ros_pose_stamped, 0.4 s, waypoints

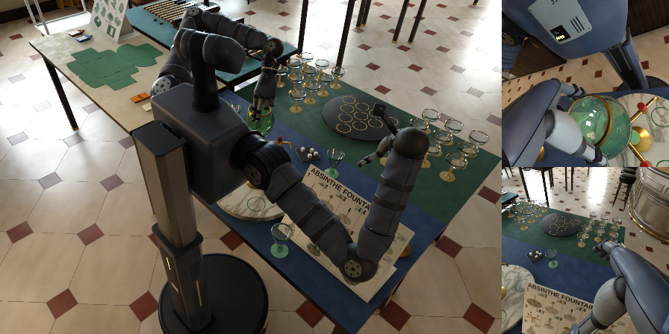R 330 -390 521, 0 50 -87, 100 0 0, 96, tips 15 -33 110, 21 126 110, 4 127 111, -13 127 107, -30 122 87. L 344 80 407, 0 1 -100, 85 53 0, 96, tips 15 9 124, 24 -103 125, 6 -103 126, -10 -41 66, -21 -39 59. Base. Camera -445 -698 1193, 50 52 -70, 73 -68 2
right_pose: {position: {x: 0.3304, y: -0.3901, z: 0.5209}, orientation: {x: -0.682, y: -0.684, z: -0.182, w: 0.184}}
right_gripper: {position: 0.0960}
right_thumb: {thumb_x: 0.0154, thumb_y: -0.0329, thumb_z: 0.1098}
right_index: {index_x: 0.0211, index_y: 0.1261, index_z: 0.1099}
right_middle: {middle_x: 0.0039, middle_y: 0.1267, middle_z: 0.1112}
right_ring: {ring_x: -0.0126, ring_y: 0.1274, ring_z: 0.1075}
right_little: {little_x: -0.0297, little_y: 0.1221, little_z: 0.0870}
left_pose: {position: {x: 0.3439, y: 0.0795, z: 0.4069}, orientation: {x: -0.483, y: -0.876, z: -0.003, w: 0.002}}
left_gripper: {position: 0.0960}
left_thumb: {thumb_x: 0.0145, thumb_y: 0.0093, thumb_z: 0.1239}
left_index: {index_x: 0.0237, index_y: -0.1033, index_z: 0.1252}
left_middle: {middle_x: 0.0061, middle_y: -0.1027, middle_z: 0.1257}
left_ring: {ring_x: -0.0100, ring_y: -0.0406, ring_z: 0.0655}
left_little: {little_x: -0.0214, little_y: -0.0389, little_z: 0.0594}
base: {forward: 0.0000, left: 0.0000, turn_left: 0.000}

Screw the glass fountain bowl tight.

right_pose: {position: {x: 0.3290, y: -0.3898, z: 0.5217}, orientation: {x: -0.682, y: -0.684, z: -0.182, w: 0.183}}
right_thumb: {thumb_x: 0.0148, thumb_y: -0.0329, thumb_z: 0.1092}
right_index: {index_x: 0.0209, index_y: 0.1265, index_z: 0.1093}
right_middle: {middle_x: 0.0039, middle_y: 0.1264, middle_z: 0.1115}
right_ring: {ring_x: -0.0126, ring_y: 0.1276, ring_z: 0.1074}
right_little: {little_x: -0.0295, little_y: 0.1223, little_z: 0.0870}
left_pose: {position: {x: 0.3431, y: 0.0786, z: 0.4072}, orientation: {x: -0.123, y: -0.992, z: -0.001, w: 0.000}}
left_gripper: {position: 0.0870}
left_thumb: {thumb_x: 0.0145, thumb_y: 0.0003, thumb_z: 0.1239}
left_index: {index_x: 0.0237, index_y: -0.0963, index_z: 0.1252}
left_middle: {middle_x: 0.0061, middle_y: -0.0957, middle_z: 0.1247}
left_ring: {ring_x: -0.0100, ring_y: -0.0406, ring_z: 0.0657}
left_little: {little_x: -0.0212, little_y: -0.0390, little_z: 0.0593}
base: {forward: 0.0001, left: 0.0000, turn_left: 0.000}
